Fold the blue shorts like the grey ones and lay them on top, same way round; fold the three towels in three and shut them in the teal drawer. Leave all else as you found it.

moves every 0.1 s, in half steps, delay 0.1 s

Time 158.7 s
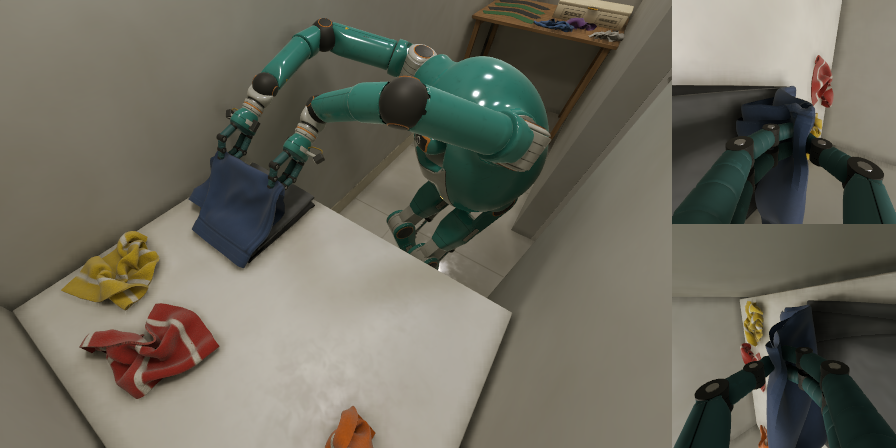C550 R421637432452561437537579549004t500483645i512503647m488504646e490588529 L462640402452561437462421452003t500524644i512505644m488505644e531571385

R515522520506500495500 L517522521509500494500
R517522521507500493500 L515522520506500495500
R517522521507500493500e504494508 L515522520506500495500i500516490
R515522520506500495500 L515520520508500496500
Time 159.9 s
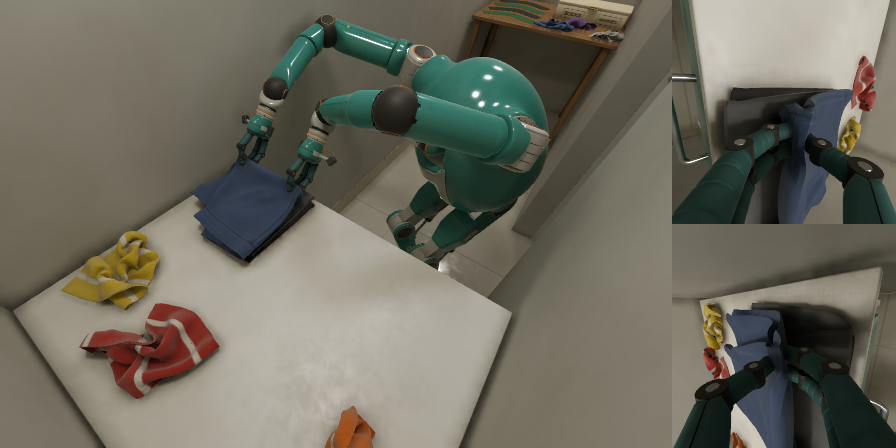C550 R431652445460575447545566559004t500483644i512503647m488505646e492588536 L472654415460575447454434441003t500524644i512505644m488505645e528576387

R510514514505500496500 L510514514505500496500
R506510509 L506510509
Lt500475490
hold
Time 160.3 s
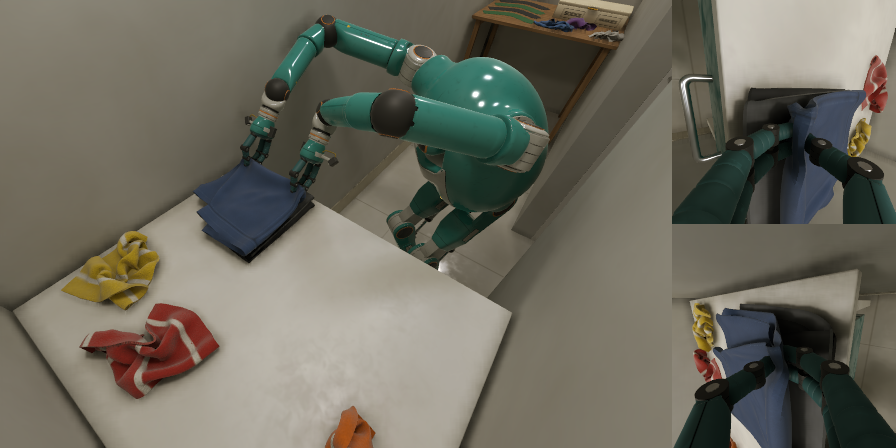C550 R432654447461577449546564561004t500483644i512503647m488505646e493588537 L473656417462577449453436439003t500524644i512505644m488505645e528577388

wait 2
R503502502 L503502502
R505504506 L505504506499500502500
R507504507497500501500 L507506507
R509506508 L506506509499500502500
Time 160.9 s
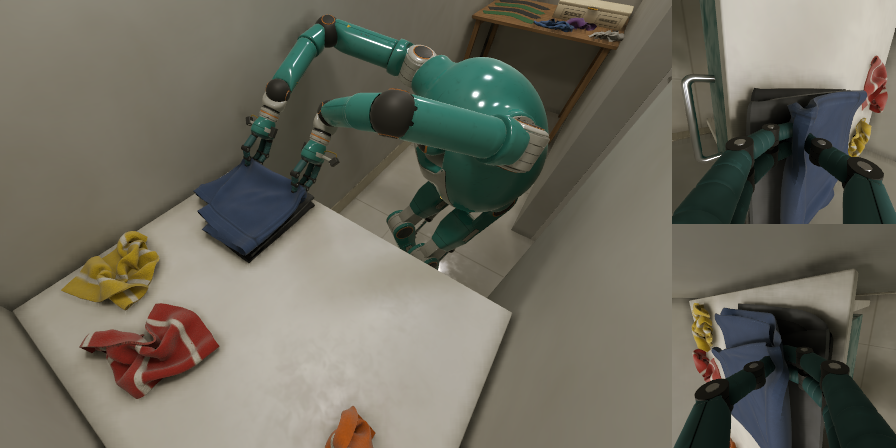C550 R433654448461576448546565560004t500483644i512503647m488505646e493588538 L474657418461576448453435440003t500524644i512505644m488505645e528578389

R508506510497500501500 L506508509498498503500
R506506509 L506508509
R507506507499500502500 L506506509499500502500
R505504506499500502500 L507504507
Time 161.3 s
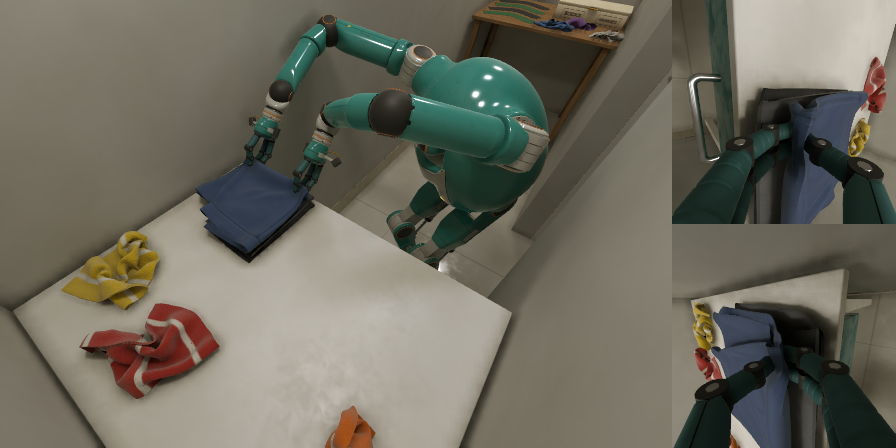C550 R435656449460575447545566560004t500483644i512503647m488505646e494589540 L475659420460575447455434440003t500524644i512505644m488505645e527579391

R504502505
hold
hold
L500500500
L500500500499500502500i500515490m500516490
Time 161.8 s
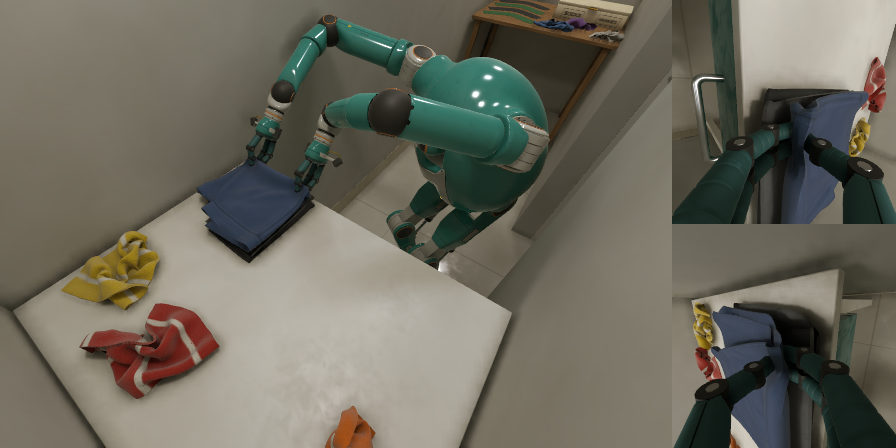C550 R435656450460575447545567559004t500483644i512503647m488505646e494589541 L476659420460575447455434440003t500524644i512505644m488505645e527579391

R499498497t500518492i500488492m500489493 L498498499t500481494i500505495m500505495
R498496496t500502498i500507498m500507498 L498496496t500493499i500485501m500485501
R498496496t500491501i500520500m500519500 L496494495t500502501i500474502m500472502
R497496498t500488502i500522500m500521501 L496494495t500506502i500476502m500474502
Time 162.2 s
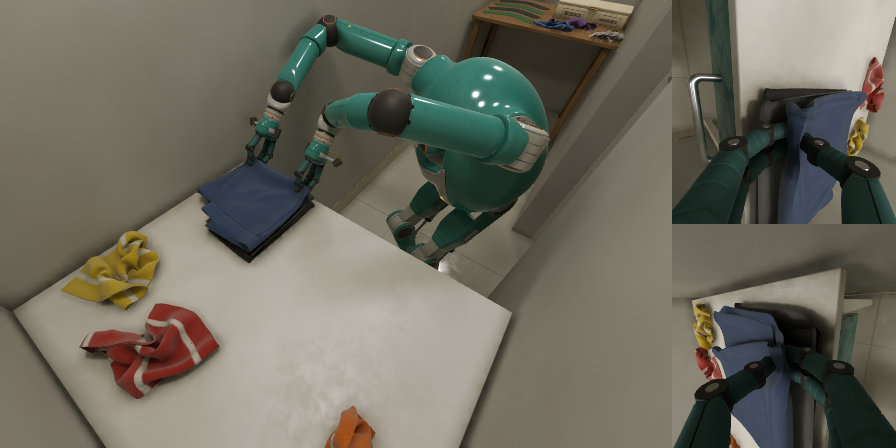C550 R435656449460575447545567559018t500480644i512515646m488516646e494589540 L475658419459574447456433441017t500522644i512488645m488488646e527579391

R497496498t500487502i500520500m500518501 L496494495t500508502i500478501m500479501
R498496496t500495501i500508500m500507500 L498498496t500504501i500483501m500483501
R498496496 L498498496t500501500i500486501m500486500
R497496498t500501500i500498500m500499500 L498500496i500489501m500488501
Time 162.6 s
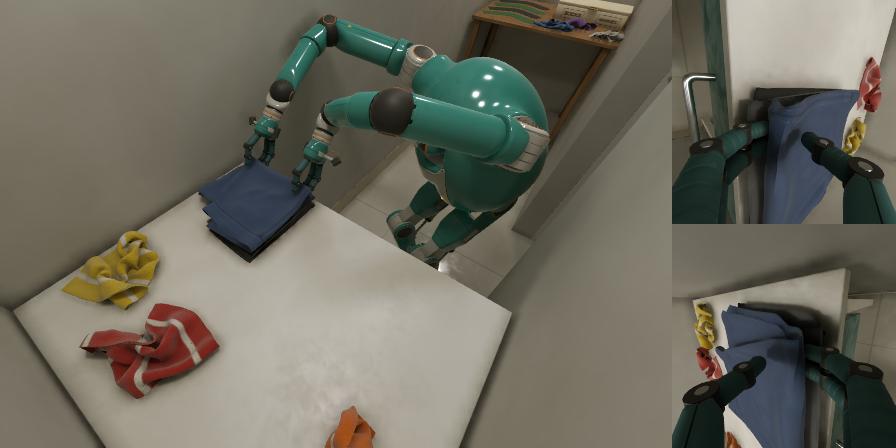C550 R434655449460575447545567559038t500472646i512527646m488527646e494589540 L475656418459574447456433441036t500528646i512475646m488474646e528578390

R497496498t500501500 L498500496t500499500i500491501
R498496496 L498500496
R504496501504500498500 L503500502502500497500m500495501
R510498507506500495500 L509500508506500495500i500496501
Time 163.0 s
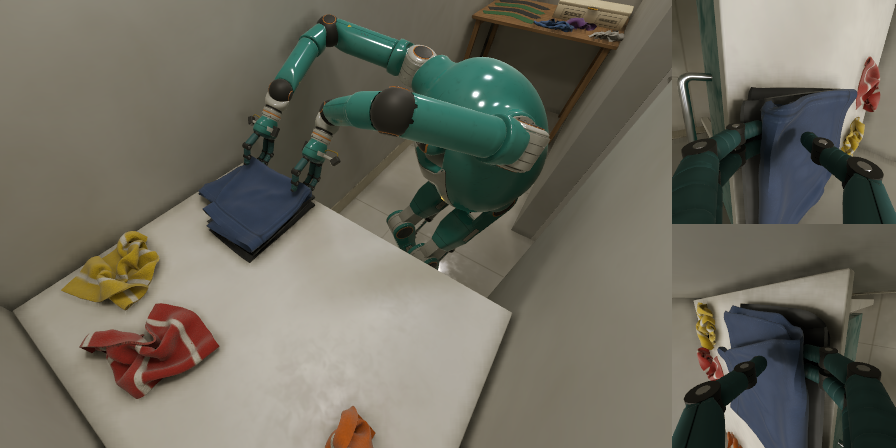C550 R434654449460575448546566560037t500473646i512526646m488526646e494588539 L474656418460575447455434440040t500527646i512470646m488470646e528577389

R512498511506500495500e503486499 L512500511507500493500i500497502m500498502
R511498512509500494500 L515500510507500493500i500499501m500500501
R511496512509500494500 L514500512509500494500i500501501m500502501
R512498511509500494500 L512498511509500494500i500505500m500505500
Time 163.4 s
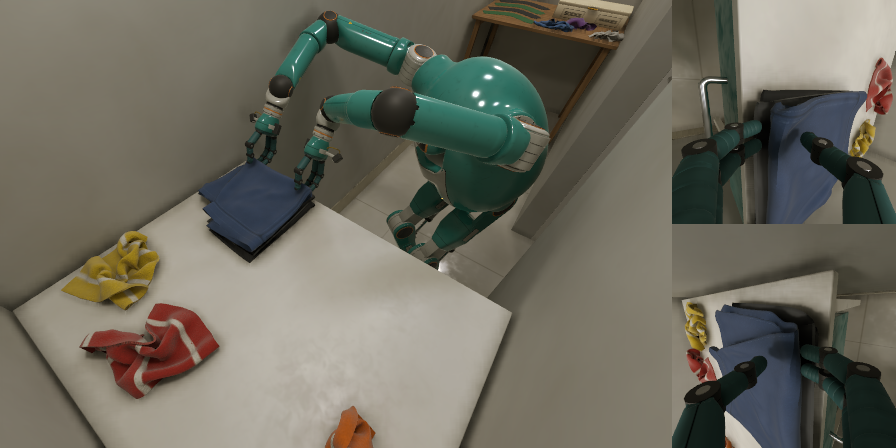C550 R437653451464580452548560564036t500473646i512526646m488526646e494585540 L477656421464580452452440436042t500527646i512468647m488468647e528577387

R512498511509500494500 L512498511507500493500i500506500m500505500
R512498511507500493500 L512498511507500493500i500505499m500504499
R511496512507500493500 L512498511509500494500m500503499
R511496512509500494500 L512498511509500494500
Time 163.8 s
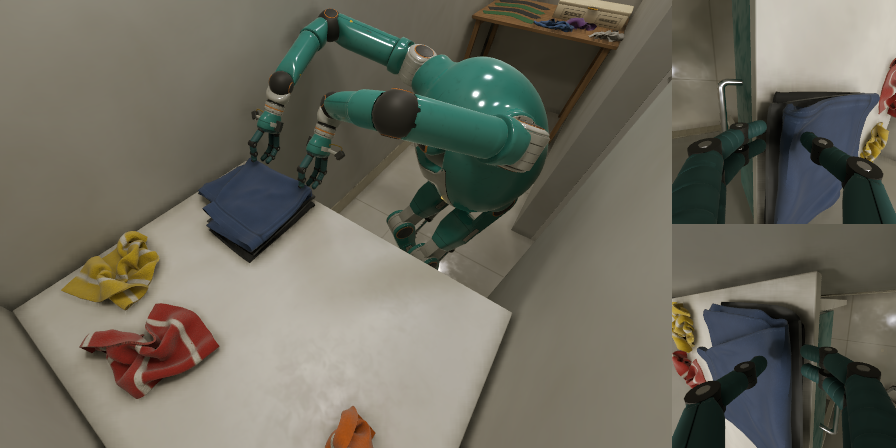C550 R440653454468585457551553567036t500473646i512526646m488526646e495584540 L480655423468584457449446433036t500527646i512474647m488473647e529576385

R512498511509500494500 L512496511509500494500
R512498511509500494500 L512498511509500494500
R510498510509500494500 L510498510507500493500
R510498510507500493500 L510498510507500493500
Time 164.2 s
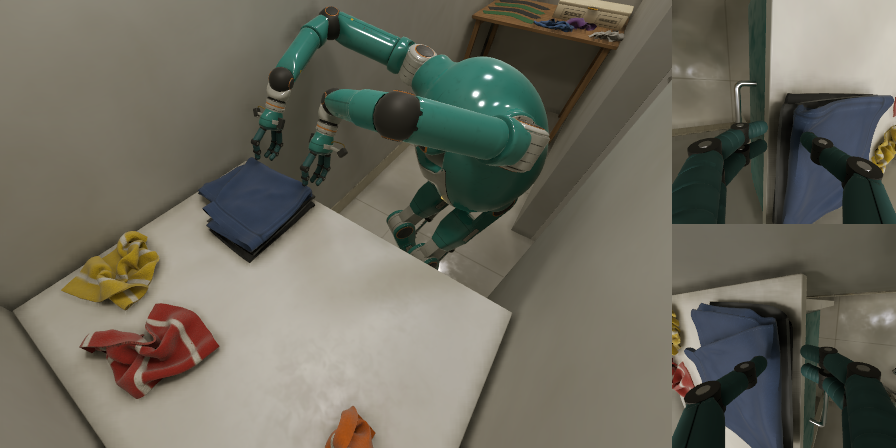C550 R443652456472589463553546571036t500473646i512526646m488526646e495583539 L483655426472588463447453429036t500527646i512474646m488474647e529576384

L508498506505500496500
R502500501
hold
hold
R501484491503500499500 L495484497503502499500t500505500i500495500m500496500
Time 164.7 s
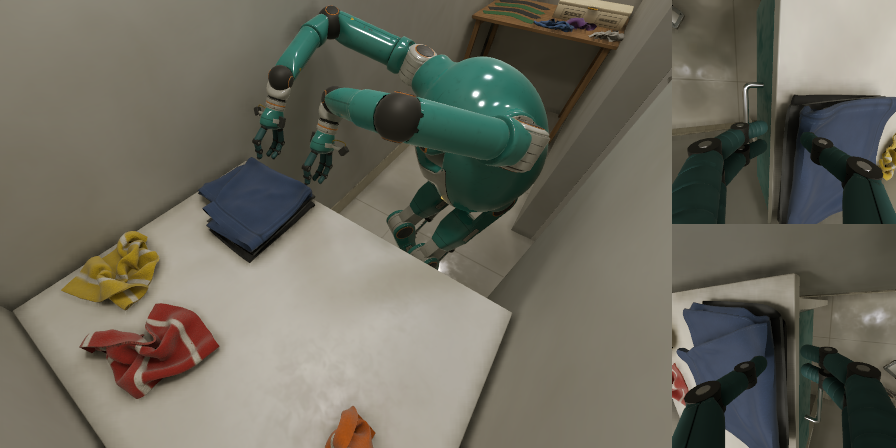C550 R444652457474590464554544571036t500473646i512526646m488526646e495582539 L484654426473590465446456428036t500527646i512474646m488474647e529576383

R501468481 L491466492504502501500
R501460474503502499500 L487458487504500501500i500496500m500496500e513474485
R503464475504502498500 L486460485504500501500
R500466476504500498500 L482468483504502501500
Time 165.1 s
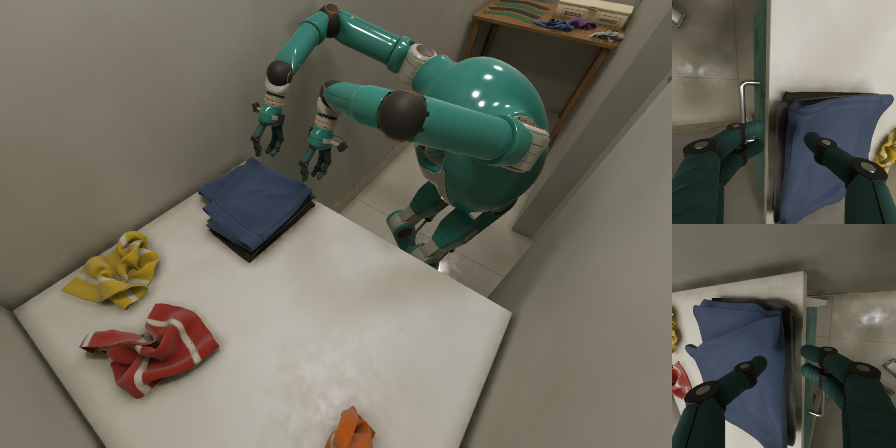C550 R444646453474591467555542572036t500473646i512526646m488526646e494579535 L482647424473591467446458428044t500531646i512470647m488470647e532572379

R494470477504500498500 L482478480507502500500
R493476478503500499500 L478488475509502501500
R491480477502498501500 L476496471510502500500
R489484478503498502500 L472500466513500499500
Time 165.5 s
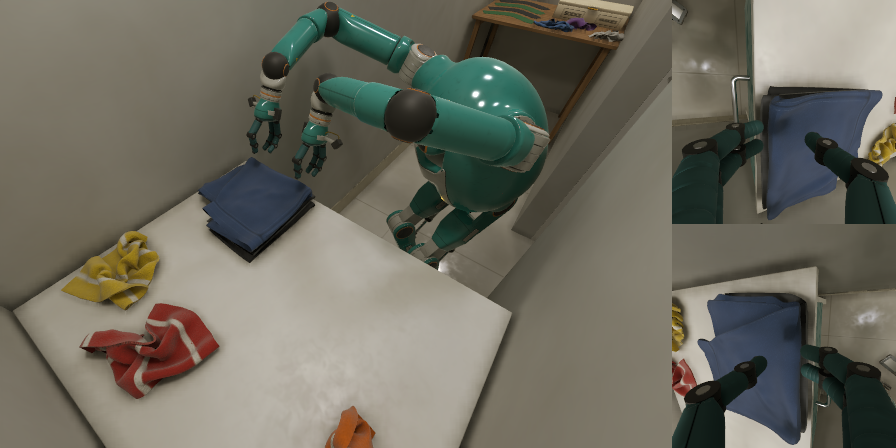C550 R443640448475592469555540573036t500473646i512526646m488526646e493578530 L477643420472592473445462426045t500532646i512470647m488470647e533572373

R489486478503498502500 L468502461513500499500
R489486478504498501500 L464502456512502501500
R487486477504498501500e495492468 L464502456512502501500
R487486477503498502500e497490469 L461500454514502500500
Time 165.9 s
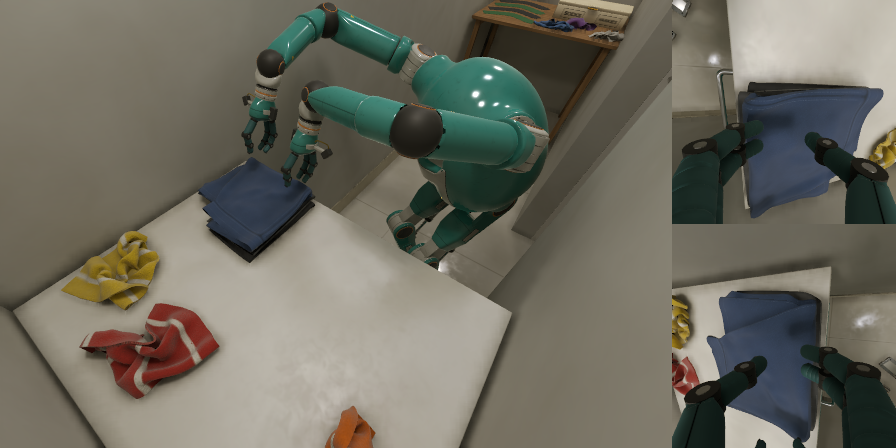C550 R441636443475592471553538575036t500473646i512526646m488526646e492576523 L470644411472594482444469423045t500532646i512470647m488470647e535576365

R489488478503496502500 L461502451514502500500
R489490480 L461502451512502501500
R490490483502498501500 L462502452512502501500
R490490486503498502500 L464504456513502499500
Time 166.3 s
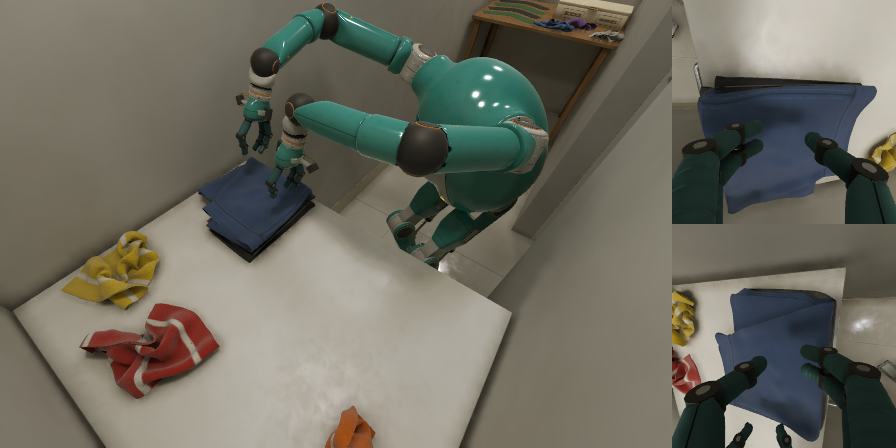C550 R438634438475593472551537577036t500473646i512526646m488526646e491576517 L462644401473596492443477421045t500532646i512470647m488470647e537580359

R491490484503498502500 L464504456513500499500
R492490487 L466508462514496497500
R492490490502500501500 L469512464516492494500
R493490493 L471518468516492494500
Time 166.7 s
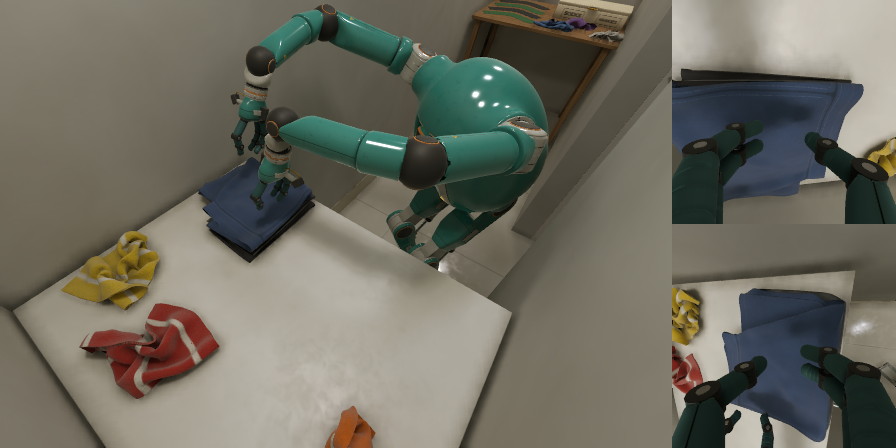C550 R436632435474593473550537579036t500473646i512526646m488526646e491575513 L454646392475597502444487418045t500532646i512470647m488470647e536586357

R493490493503500502500 L473522469516492494500
R492492494 L474526470515492493500
R493494495 L476526471513492495500
R494494498501502503500 L476526474513492495500
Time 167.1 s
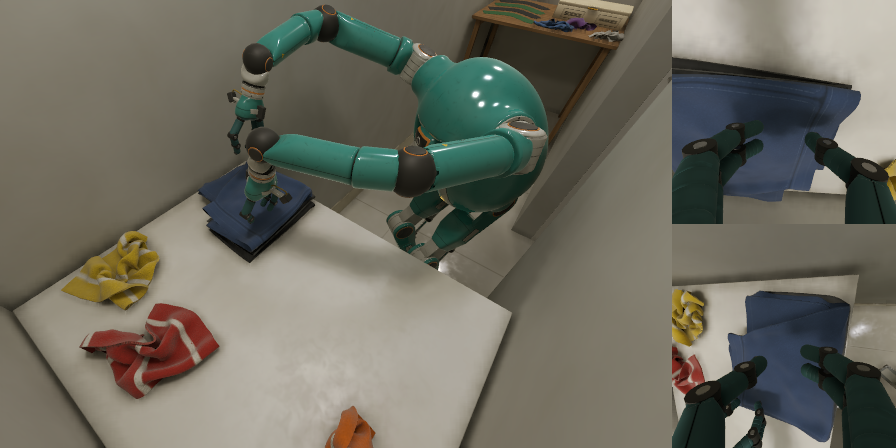C550 R434630434473593475549536579036t500473646i512526646m488526646e491575510 L448651385480597513449500414045t500532646i512470647m488470647e533593361

R494494498 L479524478511492495500
L489516488
R500498500
L498498499500500500500
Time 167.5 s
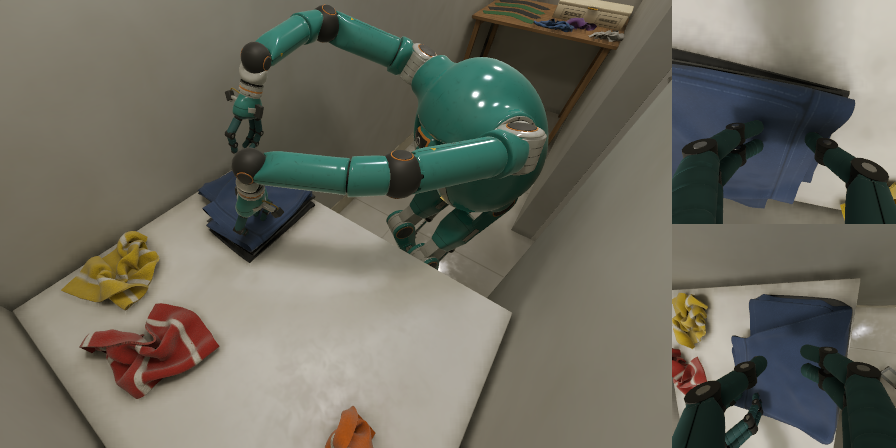C550 R433629434472593475550536579036t500473646i512526646m488526646e491574509 L445655382482597518452507412045t500532646i512470647m488470647e531597365

hold
hold
hold
L500502500
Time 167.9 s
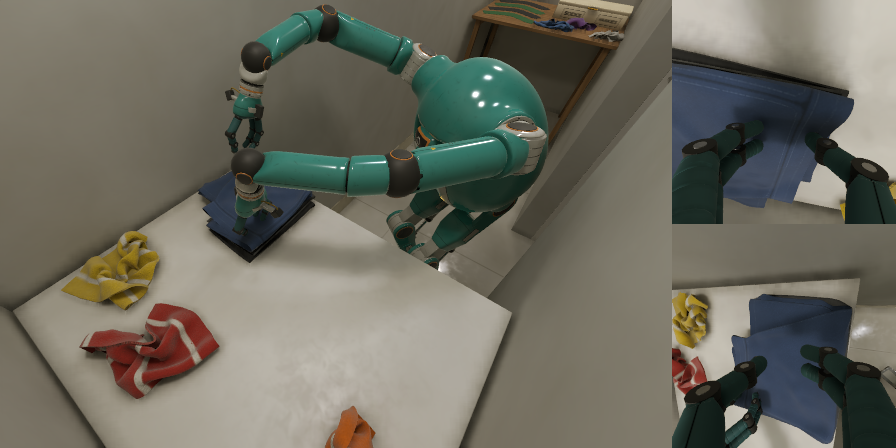C550 R434629434472593475550536579036t500473646i512526646m488526646e491574510 L445655382482597518452507412045t500532646i512470647m488470647e530597365

L500506500
hold
L500506500
L500506500
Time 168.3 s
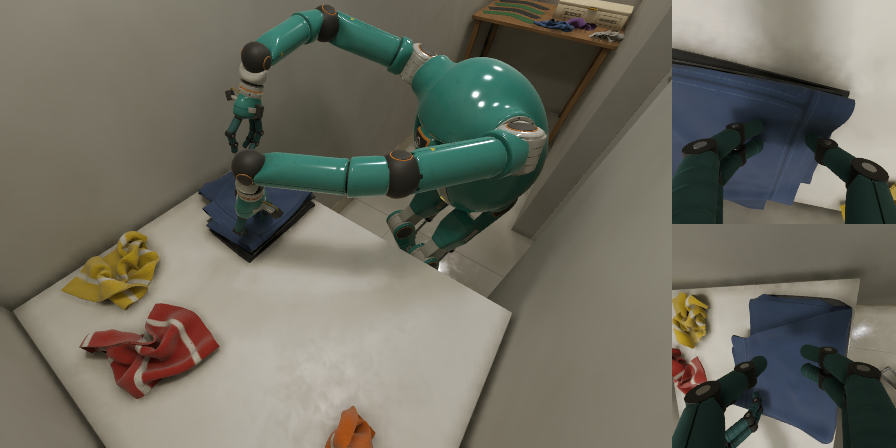C550 R434629434472593475550536579036t500473646i512526646m488526646e491574510 L445656382482597518452507412045t500532646i512470647m488470647e530597365

L500508500
L500506500
L500506500
L500506500
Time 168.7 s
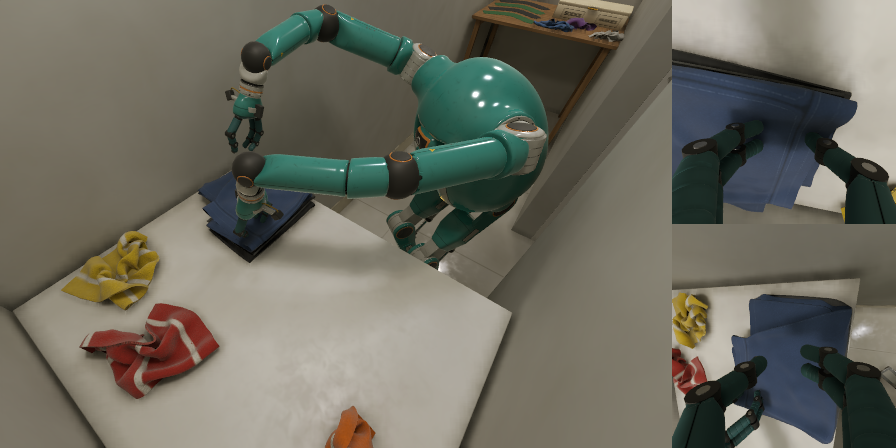C550 R434628434472593475550536579036t500473646i512526646m488526646e491574510 L445657382482597518452507412045t500532646i512470646m488470647e530598365

L500500500
hold
hold
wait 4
L505502496
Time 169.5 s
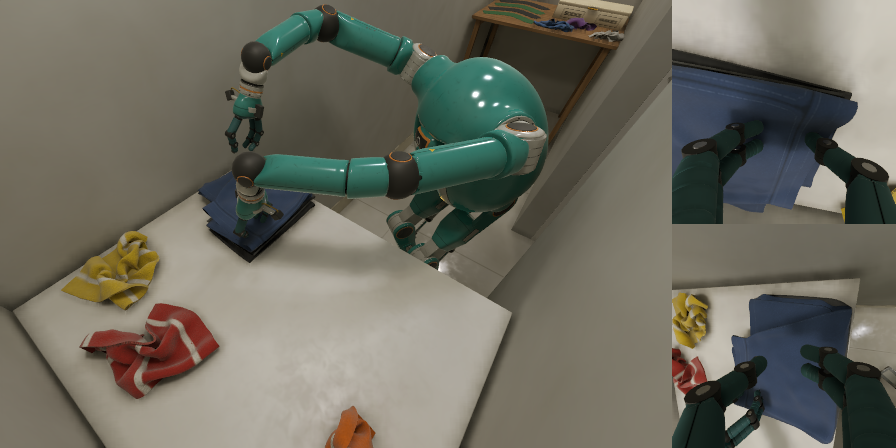C550 R434629434472593475550536579036t500473646i512526646m488526646e491574510 L445657382482597518452507412045t500532646i512470646m488470647e530598365

L509502494
L510502492i500500501
L509502494
L509502494t500500499
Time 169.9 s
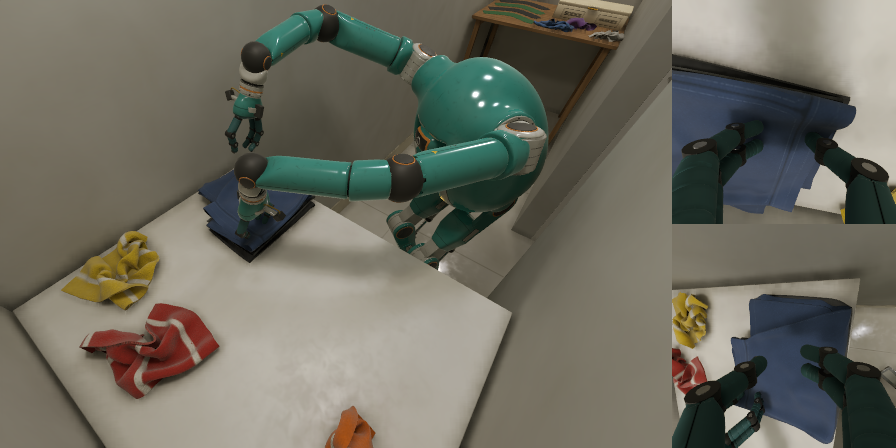C550 R434629434472593475550536579036t500473646i512526646m488526646e491574510 L447657380482597518452507412045t500532646i512469647m488470647e532597361

L509500494
L510500492
L510502492i500501500
L507500493
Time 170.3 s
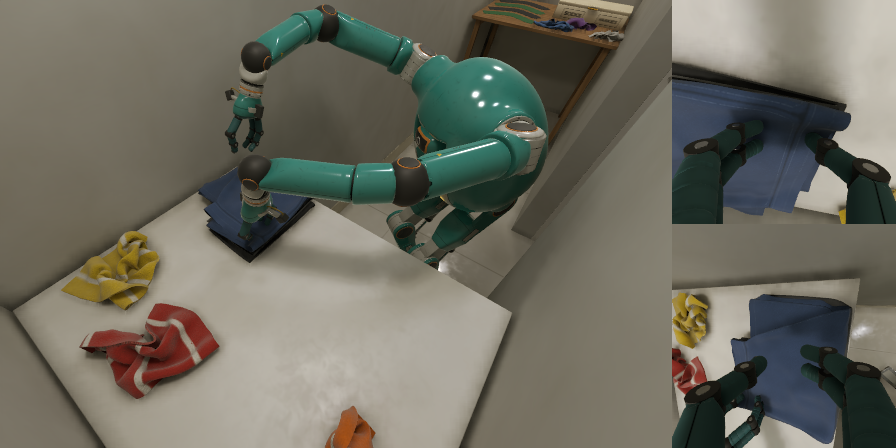C550 R434629434472593475550536579036t500473646i512526646m488526646e491574510 L449657379482597518452507412045t500531645i512469647m488470647e534597358

L507500493t500500501i500501499
L510500492
L510500492
hold
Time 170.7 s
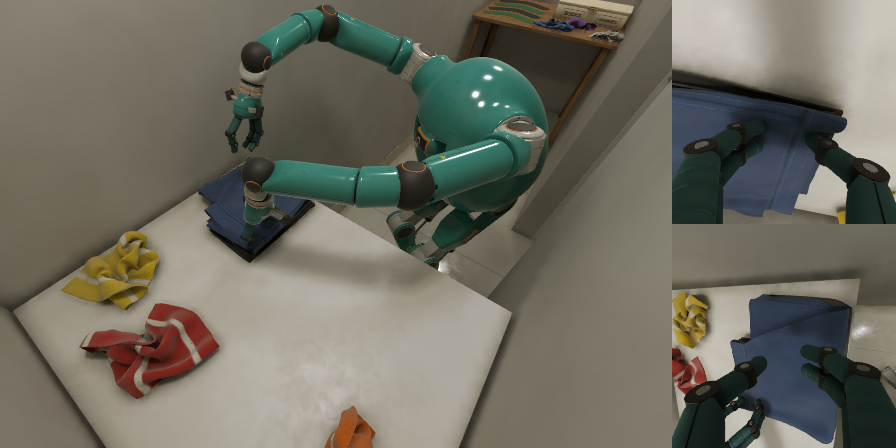C550 R434629434472593475550536579036t500473646i512526646m488526646e491574510 L451657378482597518452507412045t500531645i512470646m488470647e536596355

Li500499500
hold
hold
L500502500
L500504500
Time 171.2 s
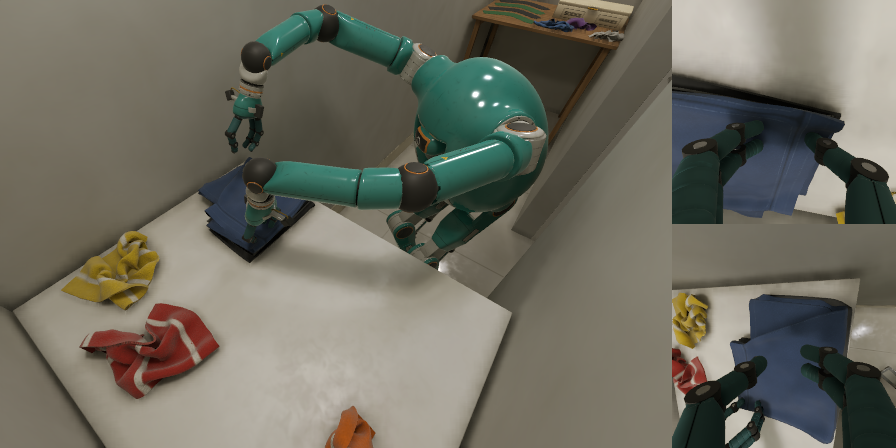C550 R434629434472593475550536579036t500473646i512526646m488526646e491574510 L451657377482597518452507412045t500531646i512470646m488470647e536596355

L503504499
L507502497
L509502494
L507502493
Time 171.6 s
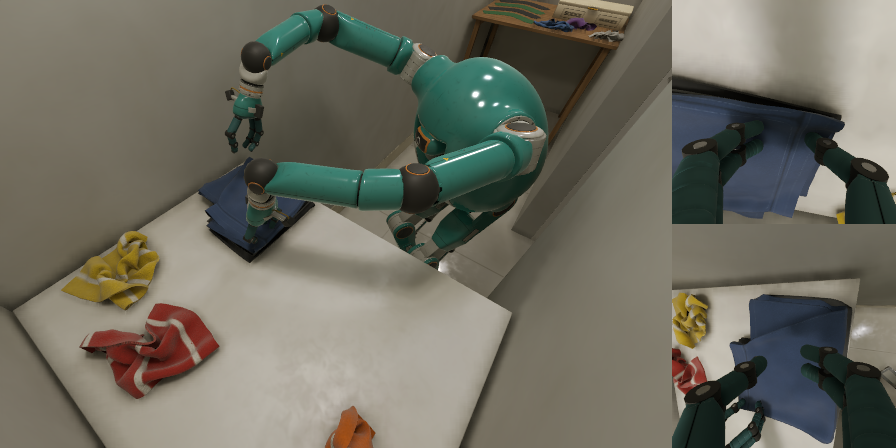C550 R434629434472593475550536579036t500473646i512526646m488526646e491574510 L452657377482597518452507412045t500531646i512470646m488470647e537596353

L506500495
L506500495
L506502495
L506502495i500499501
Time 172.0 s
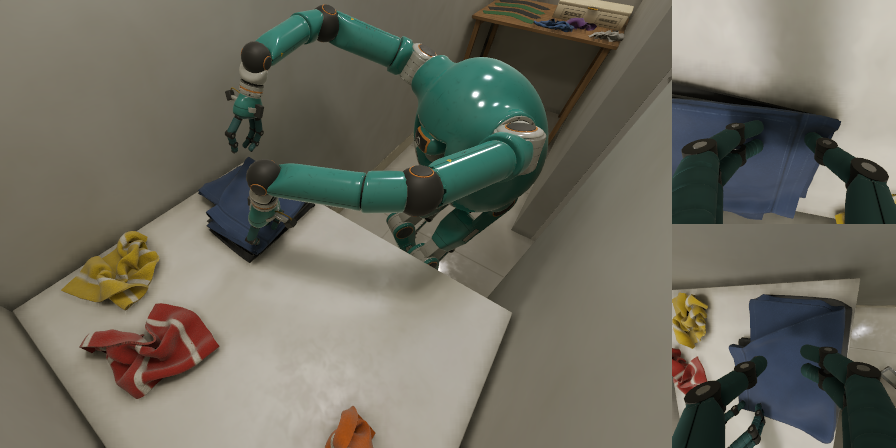C550 R434629434472593475550536579036t500473646i512526646m488526646e491574510 L453657376482597518452507412045t500531646i512470646m488470647e538596352

hold
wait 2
Li500501500
R501498498 L502492501
R503498495 L502476501
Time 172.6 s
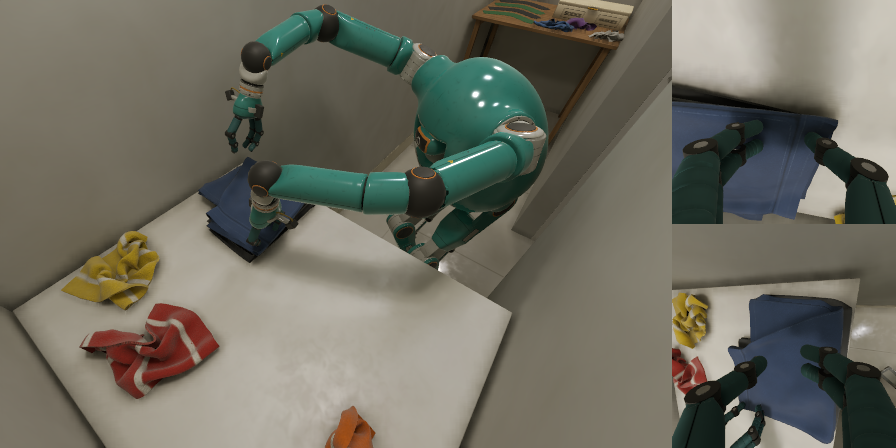C550 R434629434472593475550536579036t500473646i512526646m488526646e491574509 L454657375482597518452507412045t500531646i512469647m488470647e538596351

R505496493 L501464498
R506494492 L502462497499502502500
R507494490502496501500 L504464498496508502500
R505496489503490502500 L506466499493516503500
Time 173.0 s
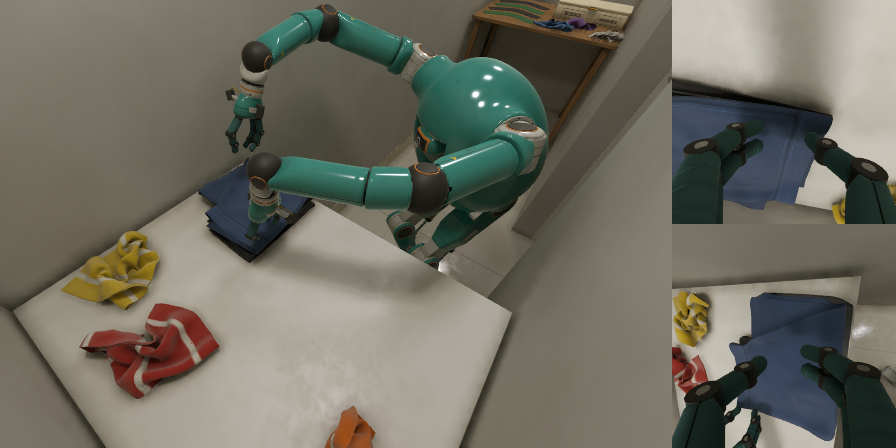C550 R435627432472593475549536579036t500473646i512526646m488526646e491574508 L455650375481597517451506413045t500531646i512470647m488470647e539592350

R505496489503488502500 L508466498491520503500
R505494489503488502500 L512466496489522502500
R506494487504488505500 L516466494489522502500
R507494486504488505500 L517468492489522505500
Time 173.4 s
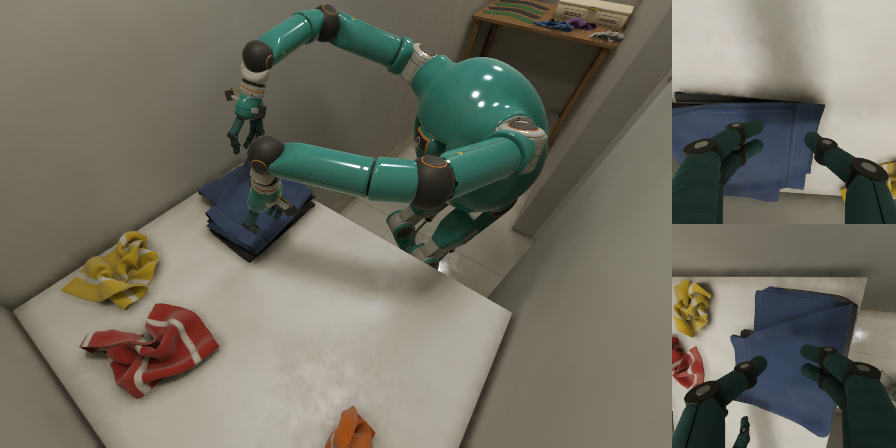C550 R436626430472593475541535584036t500473646i512526646m488526646e491573507 L457642374482597513438499421045t500531646i512470647m488470647e541587349

R506494485503486502500 L522470493488524504500
R506494485503486502500 L523472491489524502500
R505496486505488503500 L526474491489522502500
R506496485505488503500 L528478490489522502500
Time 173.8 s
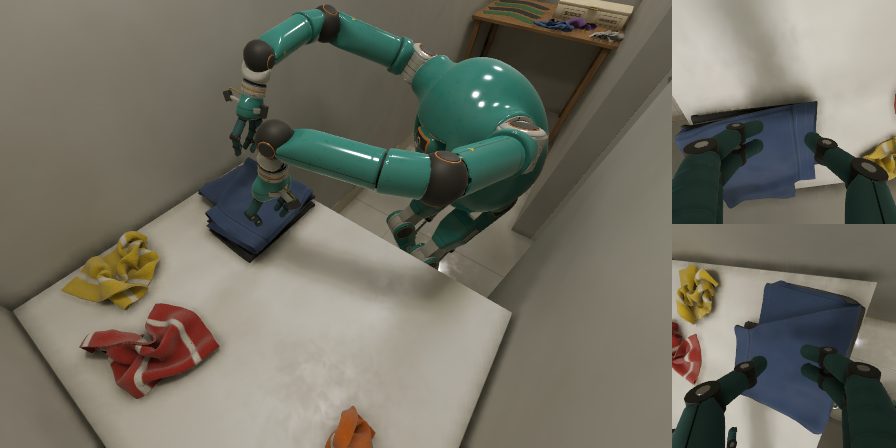C550 R437625426472593475531534589036t500473646i512526646m488526646e491573504 L461636372481598508425491434045t500531646i512470647m488470647e545583346

R504494483503488502500 L530482489491522503500
R503494485503490502500 L530486489491520503500
R503496485503490502500 L528488490492518502500
R505496486503490502500 L527490489492516502500
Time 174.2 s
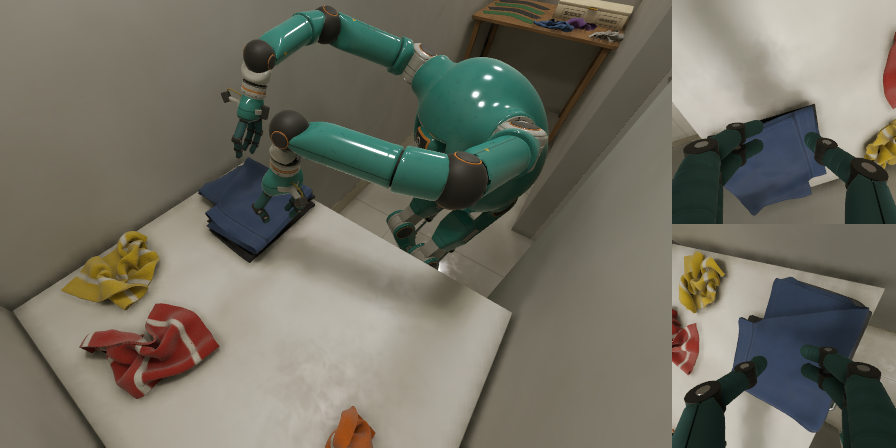C550 R438624423472593475523531592036t500473646i512526646m488526646e492573501 L468632370480598503416484448045t500531646i512470647m488470647e551580341

R502496489502494501500 L520494492493512503500
R501498496 L509498497497506501500
hold
hold
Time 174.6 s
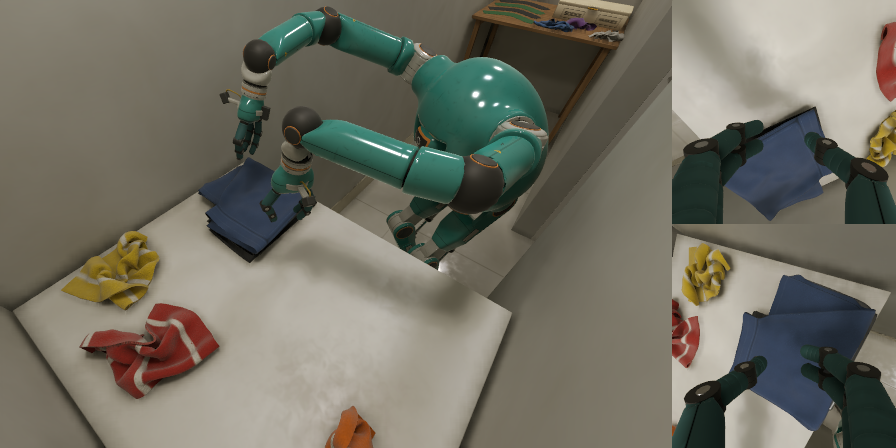C550 R439623421472593475519531593036t500473646i512526646m488526646e492573499 L471631368479598501413482455045t500531646i512470647m488470647e553580339

hold
hold
L500502500500504500500
R500500500 L498502499497510501500e504492501
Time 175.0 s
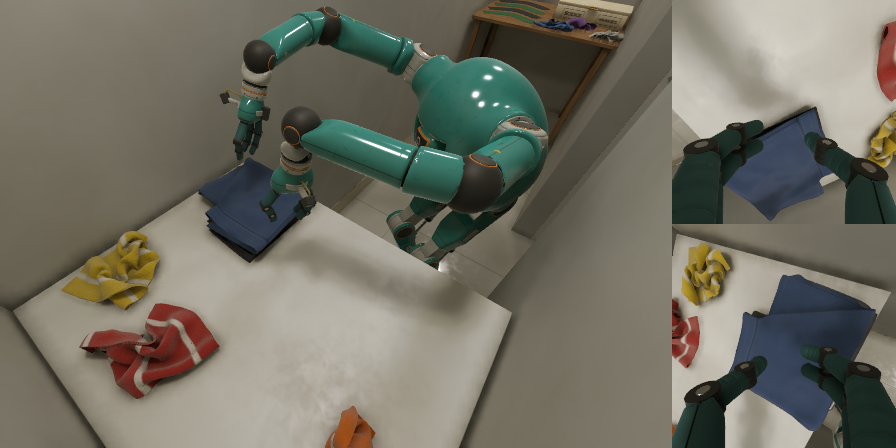C550 R439623421472593475519531593036t500473646i512526646m488526646e492573499 L471631369479598502412482456045t500531646i512470647m488470647e553580339

L498502496496516499500
L498502496494522501500e501490503
L496506495493528500500
L496504495492534502500e502488504
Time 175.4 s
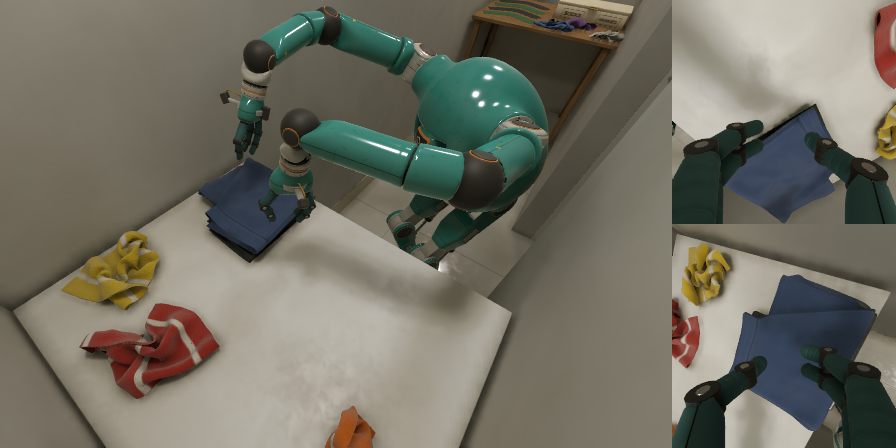C550 R439623421472593475519531593036t500473646i512526646m488526646e492573499 L471632368479598501406480472045t500531646i512470647m488470647e553578340

R500502500500498500500 L496506492490538500500e500484507
L495502489489544502500e501484506
L493502488487548501500e500484507
L494504484487550501500e503482507
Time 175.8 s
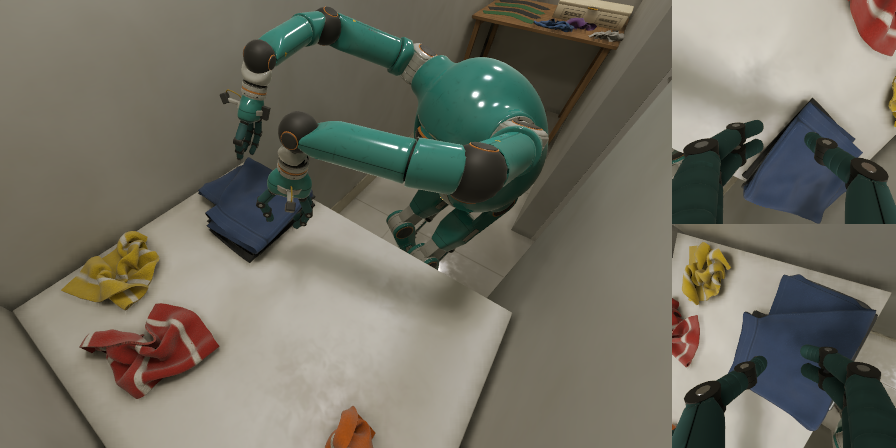C550 R439623421473593475518531593036t500473646i512526646m488526646e492573500 L470633365479598499402479506045t500531646i512470647m488470647e553575341

L492504483486552503500e503480507
L493502478484554501500e505482506
L493500478483554500500e502484508
L491498477482554502500e504482508
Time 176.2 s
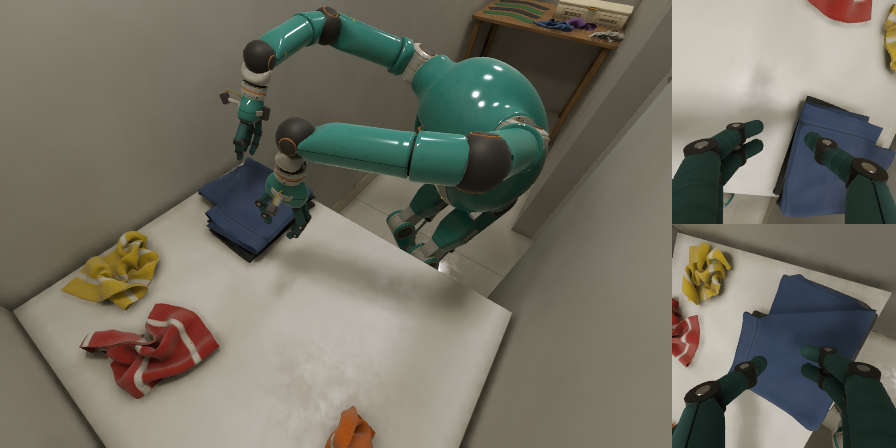C550 R439624421473593475518531593036t500473646i512526646m488526646e492573500 L468633361478598497413482546045t500531646i512470647m488470647e554571343

R500498500 L493496476483554503500e505480506
L495496472483552503500e505480506
L495496472482548502500e505482506
L495494472483546500500e505484506
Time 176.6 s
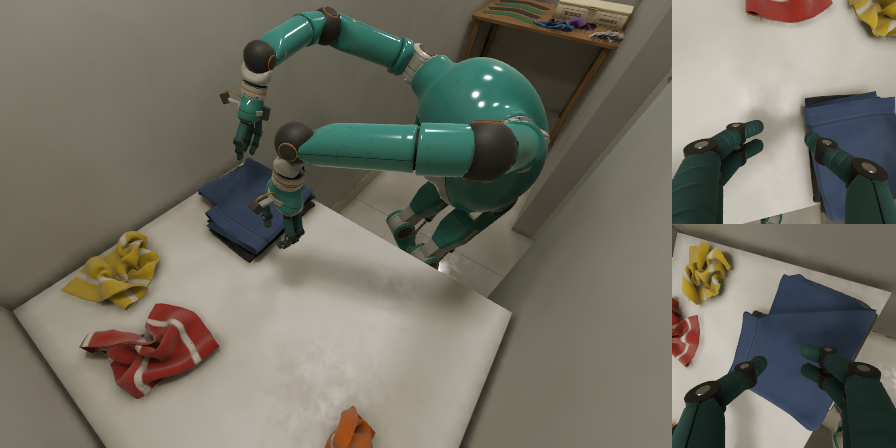C550 R439623421473593475518531593036t500473646i512526646m488526646e492573500 L467633355475597494438489578045t500531646i512470647m488470647e555567344

L494492474484544501500e505484506
L495494475484538501500e507486505
L497492476486532500500e505490503
L499492480488528499500e504488505
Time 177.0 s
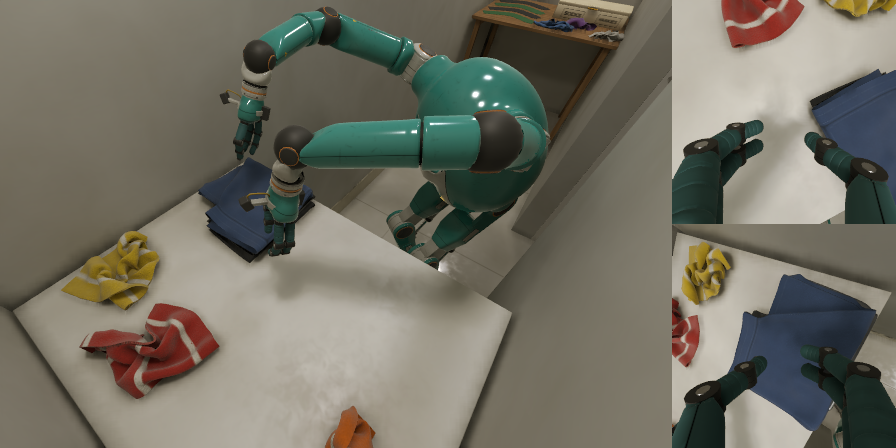C550 R439623421473593475518531593036t500473646i512526646m488526646e492573500 L466631349473596491464499593045t500531646i512470647m488470647e556564345

L499494484490524500500e505490503
L498494489492518502500e503492502
L498496492494510501500e502496501
L499500494
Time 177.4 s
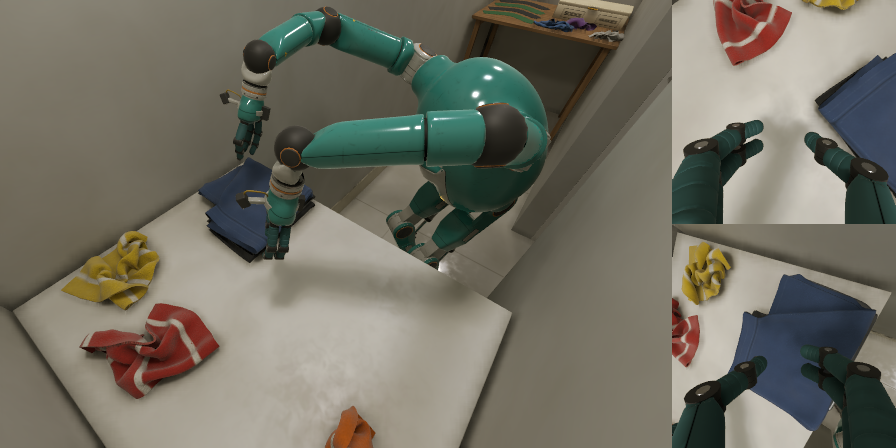C550 R439623421473593475518531593036t500473646i512526646m488526646e492573500 L465629346471595489478504597045t500531646i512470647m488470647e556562346

L499500497500502500500
hold
hold
hold
B503498504
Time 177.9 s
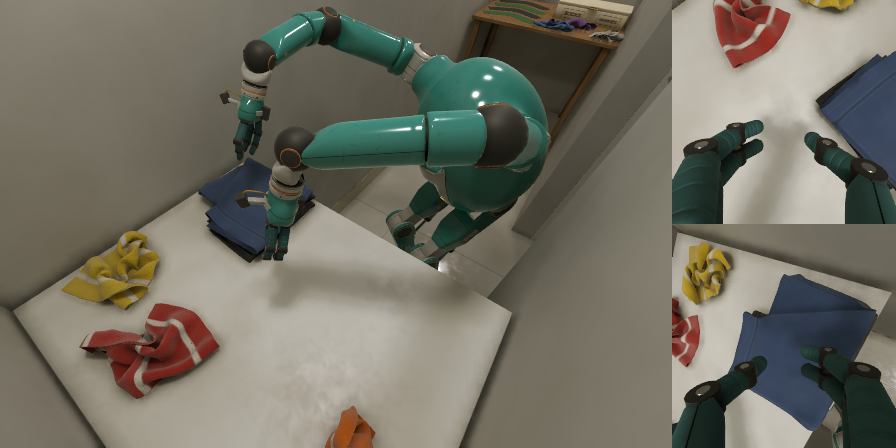C550 R439623421473593475518531593036t500473646i512526646m488526646e492573500 L465629346471595490479504598045t500531646i512470647m488470647e557562346

B508494514
B515490526
B521485536
B527481546
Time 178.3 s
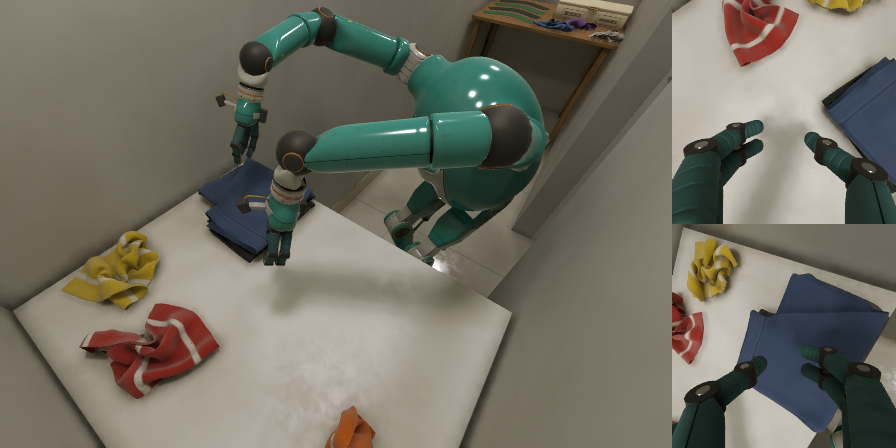C550 R436623413474593473513531594036t500473646i512526646m488526646e482573493 L467629340471595488473504596045t500531646i512470647m488470647e558562344

B533478555
B538476563
B541474569
B544472573
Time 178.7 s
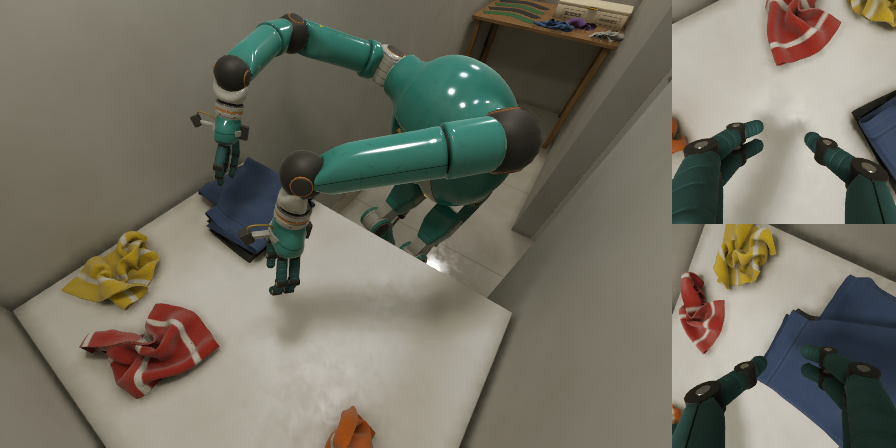C550 R429623388479593469496531595036t500473646i512526646m488526646e459573473 L472629321474595483457504590045t500531646i512470647m488470647e562562341

B546471575
B546471576
B545472576
B543473573
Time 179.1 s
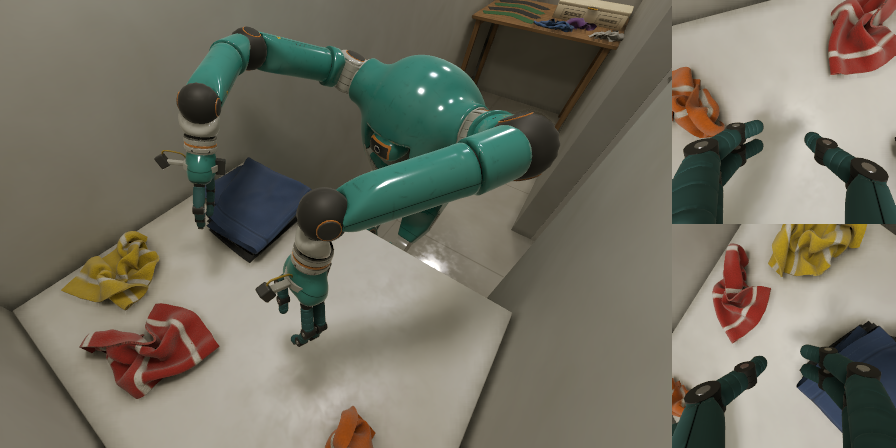C550 R427623353487593465474531592036t500473646i512526646m488526646e437573442 L484629298479595477437504578045t500531646i512470647m488470647e567562338

B541474568
B537476562
B532479555
R502500501499500502500 B527482546
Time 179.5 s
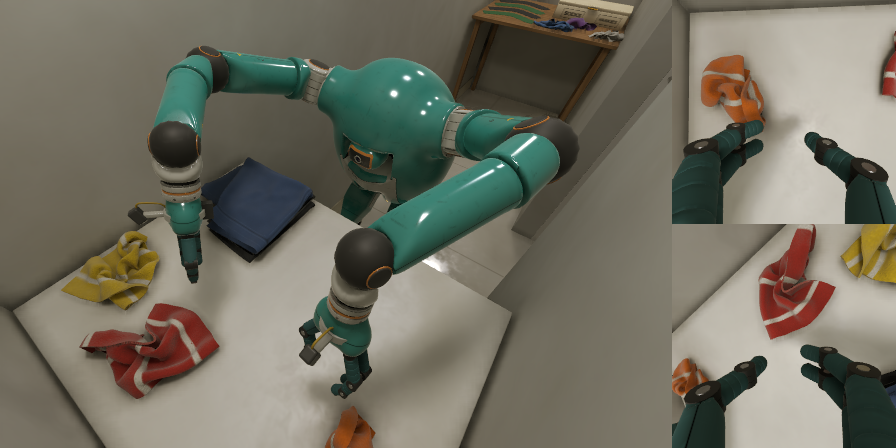C550 R432624322494593463456531585036t500473646i512526646m488526646e424573414 L500630280484595474423504563045t500531646i512470647m488470647e572562337

B521486536
B515490525
B508494514
hold
